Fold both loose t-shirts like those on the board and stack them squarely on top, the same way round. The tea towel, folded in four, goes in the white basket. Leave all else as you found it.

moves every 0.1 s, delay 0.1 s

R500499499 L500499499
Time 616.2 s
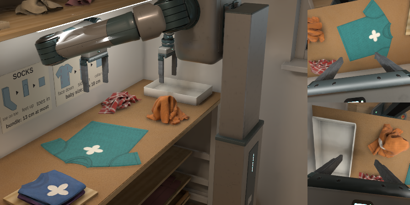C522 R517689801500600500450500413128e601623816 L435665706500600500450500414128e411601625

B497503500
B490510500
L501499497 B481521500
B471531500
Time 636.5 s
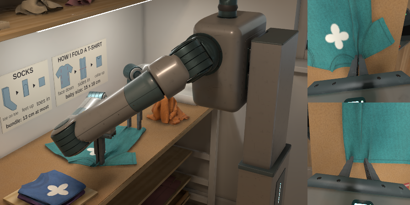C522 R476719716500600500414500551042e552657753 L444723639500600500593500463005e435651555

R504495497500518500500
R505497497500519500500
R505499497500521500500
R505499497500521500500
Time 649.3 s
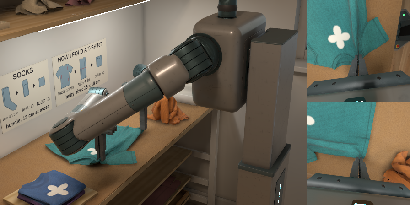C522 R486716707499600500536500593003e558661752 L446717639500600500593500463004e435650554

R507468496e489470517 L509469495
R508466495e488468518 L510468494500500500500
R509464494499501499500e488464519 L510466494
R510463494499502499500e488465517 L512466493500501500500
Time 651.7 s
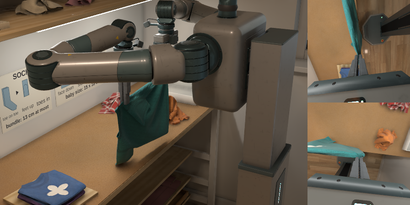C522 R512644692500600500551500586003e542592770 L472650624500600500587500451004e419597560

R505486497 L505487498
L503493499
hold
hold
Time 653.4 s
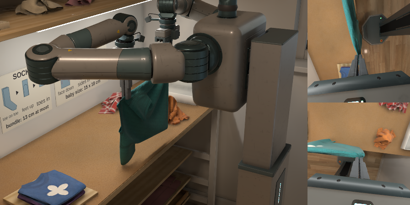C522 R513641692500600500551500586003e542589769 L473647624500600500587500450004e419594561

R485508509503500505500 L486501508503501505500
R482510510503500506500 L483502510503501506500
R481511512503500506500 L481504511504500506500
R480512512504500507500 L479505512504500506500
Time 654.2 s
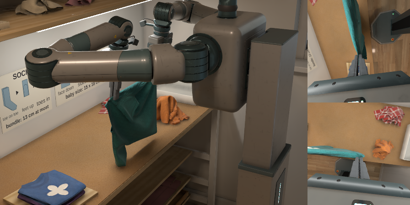C522 R499650700486599508550500587003e543596770 L460650631486599508585516450004e419597559

R476519514504500508500 L476512514504500507500
R476521514504500506500 L476514514504500506500
R477523514503500505500 L477519514503500505500
R477525514503500505500 L477522514503500505500
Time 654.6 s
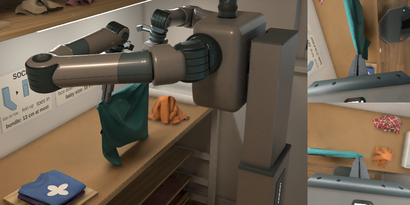C522 R490657705478597512550500587003e544603770 L451655636479597513584525451004e420602558

R477527514503500505500 L477526514503500505500
R477527514503500505500 L477529514503501505500
R476527514503500505500 L476530514503500505500
R476527513502500505500 L476530514503500505500
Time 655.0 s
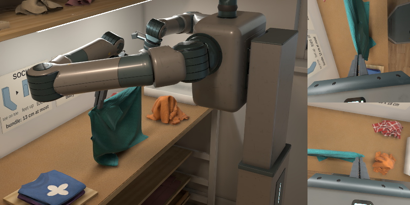C522 R482667710474595515550500587003e546610770 L443665641474595515582530452004e421609557

R475526514501500503500e502515498 L476530514502500503500
R476526514499500499500e500512498 L477529513500500500500
R476524514498500497500e496507497 L477529513498500497500
R476525514498500496500 L477529514498500495500
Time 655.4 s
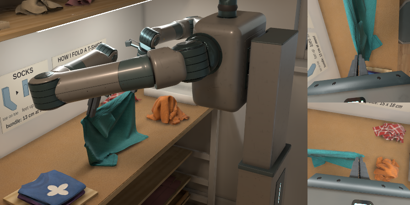C522 R473676715473595515550500587003e546614769 L434675646473595516582531452004e421615557

R476524514498500496500 L477529514497500495500
R475523514497500496500 L478529513498500495500e501508509
R476522513497500495500 L478528513498500496500e501508512
R476521513497500495500 L478527513498500496500
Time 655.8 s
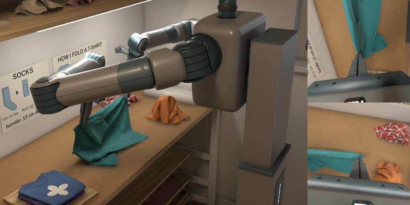C522 R465684720479597512550500587003e543617767 L426686651479597512584524451004e422618560

R477520513497500496500 L478527513497500496500
R476519514497500496500 L478527513497500495500
R477518513498500496500 L478526513498500495500
R477517513498500496500 L478525513498500496500
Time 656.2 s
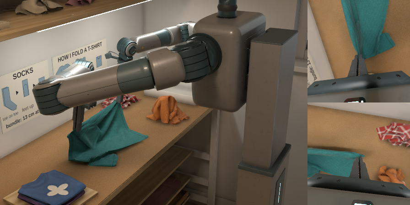C522 R456692724485599508550500587003e538620765 L418695656485599509585517450004e422622565

R478516512498500496500 L478523513498500496500
R479515513498500496500 L479523512498500496500
R479514512498500496500 L480522512498500496500
R480513512498500497500 L480521512498500497500
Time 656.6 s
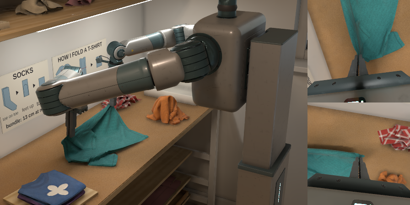C522 R449697729490599506550500587003e532622761 L411704660491599506586511450004e423625572

R481512510498500497500 L481520511498500497500
R482511510498500497500 L482519511498500497500
R482510510498500497500 L483518510498500497500
R483509510498500497500 L484516510498500497500
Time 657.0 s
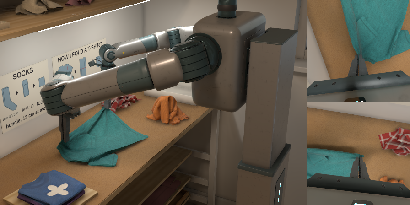C522 R442702732495600502550500587003e526623756 L404711664495600503586506450004e425628579

R484508509499500497500 L484515509498500497500
R486507508499500497500 L485514508
R487506507499500498500 L487513508499500498500
R489504507499500498500 L489511506499500498500
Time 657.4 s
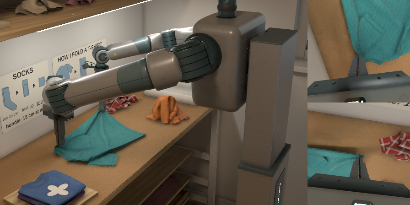C522 R436705735499600500550500587003e520624751 L398716667499600501586502450004e426630587

R493502504 L493506505
L497502502
hold
hold
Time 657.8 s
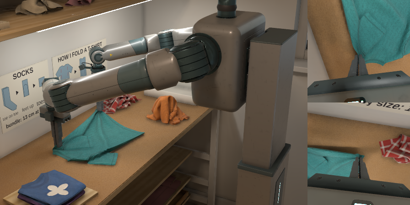C522 R434706737500600500550500587003e518624749 L397718669501600500586500450004e427631591

hold
hold
R501499500
hold
hold
L501499499
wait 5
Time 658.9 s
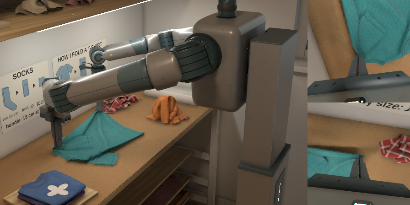C522 R434706737500600500550500587003e518624749 L396718668500600500586500450004e427631591

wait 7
R496506503501501502500 L500500500
R490514507502501504500 L500501500
R486521509503500505500 L499503500
R485522510504500506500 L499503500
R485521509505500508500 L499504500
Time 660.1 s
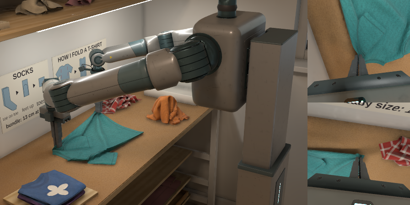C522 R431711739496600502550500586003e517627747 L396719669500600501586500450004e428631591

R487519508505501509500 L499503500
R489515507506501510500 L500503500
R492511506506500509500 L500502500
R497505503504501507500
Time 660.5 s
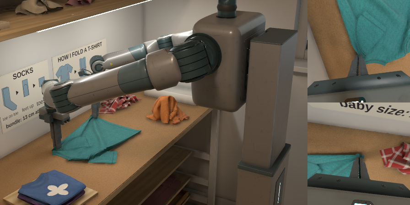C522 R426717742486599508551500586003e518631747 L395721669500600500586500450004e428632592

R502498499502501503500
R510488494499502498500
R518481488496502494500
R524482485495503492500
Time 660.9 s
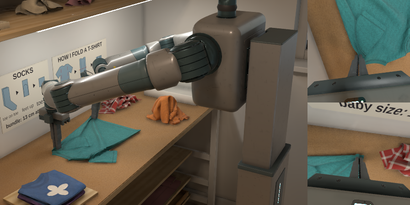C522 R426717742483598510552500586003e520631748 L395721669500600500586500450004e428632592

R526489483494503491500
R527496482494503491500
R527499482494503491500
R526501483495503493495
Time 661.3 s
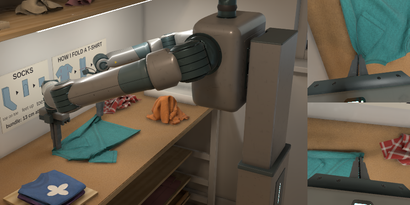C522 R435713736494600504555500584003e522629751 L395721669500600500586500450004e428632592

R524503485497503495500
R521506487
R519508488499502498500
R517511489500502499500
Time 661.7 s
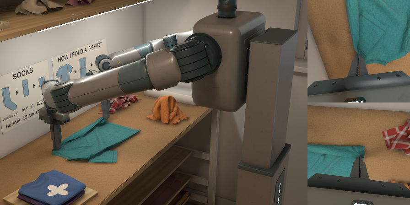C522 R443715731499600500557500582002e525630753 L395721669500600500586500450004e428632592

R515512490
R513513492500502500500
R511511493
R507507496
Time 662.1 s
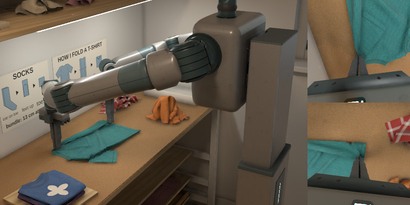C522 R448719728500600500559500581002e528633753 L395721669500600500586500450004e428632592

hold
hold
hold
R501499499500500500511 L501499499500500500509
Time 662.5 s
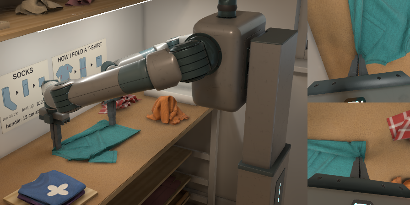C522 R449720727500600500559500580002e528634753 L395721669500600500586500450004e428632592

hold
hold
hold
R501499500500500500513 L501499499500500500514
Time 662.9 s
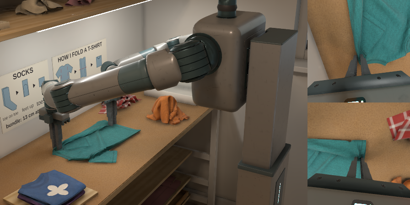C522 R449720727500600500559500580013e528634753 L395721669500600500586500450013e428632592

hold
R501499500500500500514 L501499499500500500513
hold
hold
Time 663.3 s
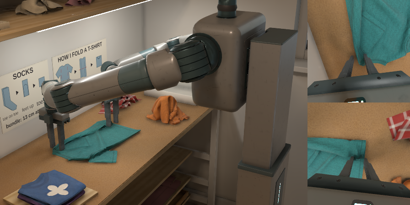C522 R449720727500600500559500580040e528634753 L395721669500600500586500450040e428632592

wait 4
L501498499
hold
hold
R500489499 L502489499
R500479499 L502480499
R500469499 L503471498
R501467499e496482505 L504469498
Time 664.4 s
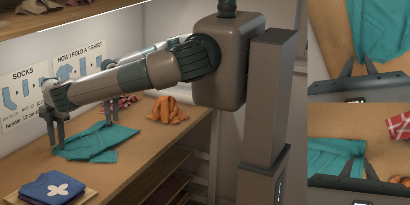C522 R449715727500600500559500580040e528631755 L396716669500600500586500450040e427629591

R502469498 L505470497500495500500
R502472498500499500500 L507471497500489500500
R503475497 L510471496500483500500
R505475496 L514471494500481500500
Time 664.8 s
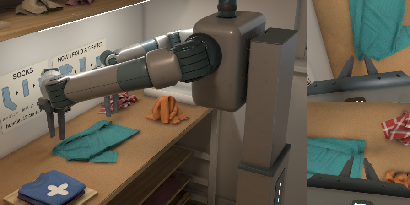C522 R449706727500600500559500581040e528626757 L397706668500600500591500459040e425625587

R507475494500499500500 L517470493500479500500
R509476492500498500500 L521470492500479500500
R510477491 L524471491500478500500
R511479490500498500500 L527473491500478500500
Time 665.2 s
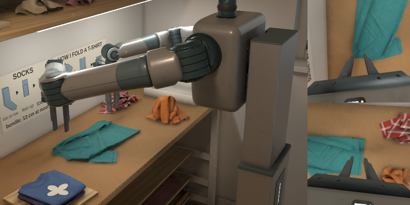C522 R451698725500600500557500582040e530622759 L404696666499600501598501482040e423621582

R513481490 L528476490499477499500
R514483490500498499500 L529478490499476499500
R513484490500498500500 L529482490499476499500
R513486491500498500500 L527486491500475500500
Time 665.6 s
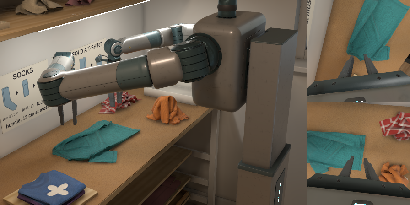C522 R456692722500600500556500583040e531619761 L413689662499600500599501510040e422620577

R512488491500498500500 L526490492500476500500
R512490491 L524493492500476500500
R511491491 L523495492500476500500
R511492491500499500500 L522496492500476500500
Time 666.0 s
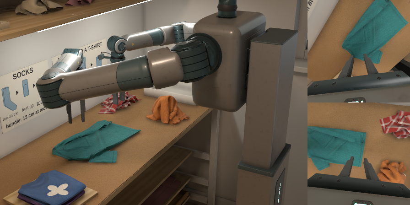C522 R459688719500600500554500584040e533618762 L421686660499600500593501538040e422620575

R511492492500498500500 L521496493500477499500
R511493492 L521496494500478499500
R511494493500498499500 L520496494500479499500
R510495492 L520497494500479500500
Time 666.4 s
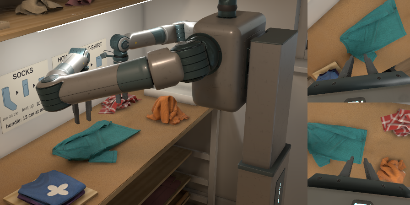C522 R463686716500600500552500585040e534617763 L428685658500600500579500561040e423622573

R510495493500499500500 L518497494500480500500
R509496493500499500500 L517498495500481500500
R509496494 L515498496500483500500
R508497494500499500500 L514499496500485500500
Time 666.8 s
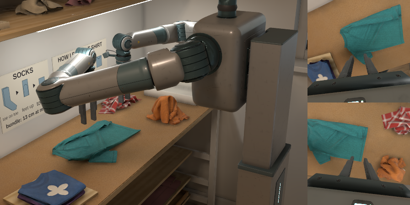C522 R466685714500600500551500586040e535617763 L434685656499600500563500578040e423624572

R508498495500499500500 L513499496500486500500
R506499496 L511499496500488500500
R505499497 L508499497500492500500
hold
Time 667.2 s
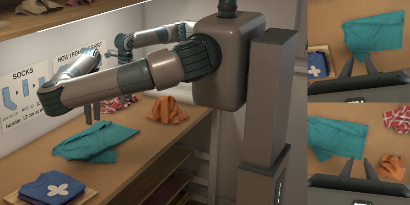C522 R468685713500600500551500586040e536617764 L437684655499600500551500586040e423625572

hold
L501499500
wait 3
R502499498 L502499498500504500500
R504500497 L504500497500508500500
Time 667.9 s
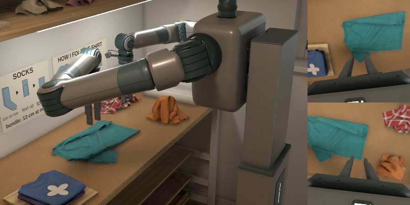C522 R468685713500600500551500586040e536617764 L438684655499600500551500586040e423625572

R505501497 L506501496500512500500
R506502497 L507502496500514500500
R506504496500501500500 L508504495500517500500
R507506496 L508506494500518500500
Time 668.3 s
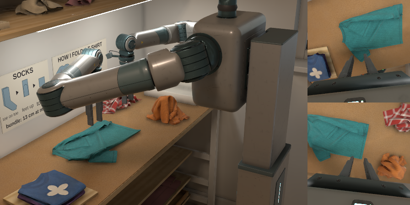C522 R469685712500600500551500586040e536618764 L440685654499600500564500577040e423625571

R508509495 L509509494500520500500
R508511496500501500500 L510511494500521500500
R507514496 L510514494500522500500
R507517496500501500500 L510517493500522499500
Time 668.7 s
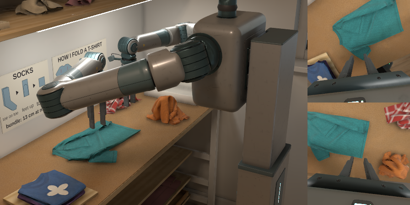C522 R472689710500600500552500586040e538620764 L443689652499600500581500559040e424627570

R507520496500501500500 L510519493500523499500
R507522495e503510499 L510522493500523500500
R506523496500501500500 L511523493500523500500
R507524496 L511525492500523500500
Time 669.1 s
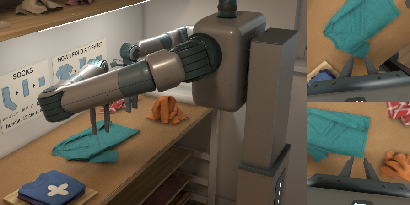C522 R474697709500600500553500585040e539624764 L446696650500600500594500535040e424629568

R506526496500501500500 L510525492500522500500
R506526497 L509526493500522500500e502507496
R505526497500501500500 L509526493500521500500
R505526497 L509526493500519500500
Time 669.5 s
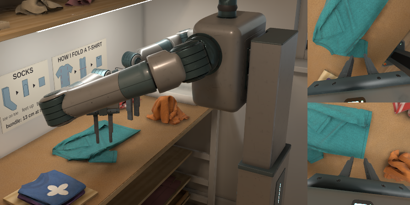C522 R475705708500600500553500585040e539628763 L448704648500600500599500513040e425632567

R505528497 L508528494500517500500
R504531497 L507531494500514500500
R503531498 L506531495500512500500
R503529499 L505529495500509500500
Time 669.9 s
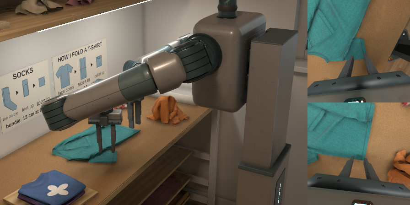C522 R477716707501600500554499584040e541635761 L451716646500600499600500491040e427637566

R502519499 L504519497501506500500
R502510499500500501500 L503510498
hold
hold
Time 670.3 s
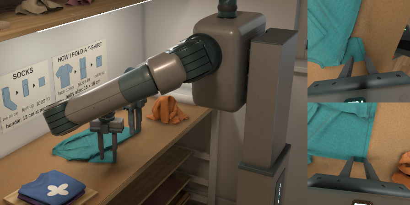C522 R477721707500600500554500584040e542638760 L452721645500600500599500486040e428639565

L500499499500500500500
hold
hold
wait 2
L501499500
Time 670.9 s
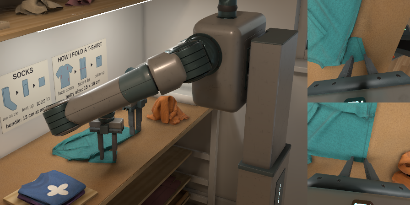C522 R477721707500600500554500584040e542638760 L452721645500600500599500486040e428639565

R501500499 L501501500
R501502499 L501502500
R501503499 L501503500
R500503500 L501503499
R500503500 L501503499
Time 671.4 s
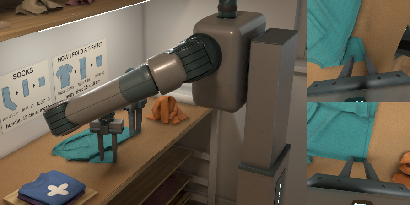C522 R477722707500600500554500584040e542638760 L452722645500600500599500486040e428640565

L501503499
R501503499 L501503500
L501503500
hold
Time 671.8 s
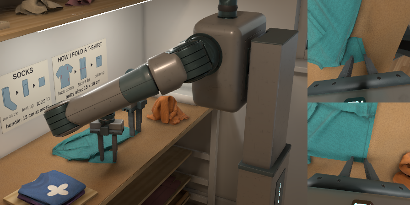C522 R477723707500600500554500584040e542638760 L452723645500600500599500486040e429640565

R501502500500500500494 L501502499500500500495
hold
hold
R501501499
R501501499500500500496 L500502499500500500495
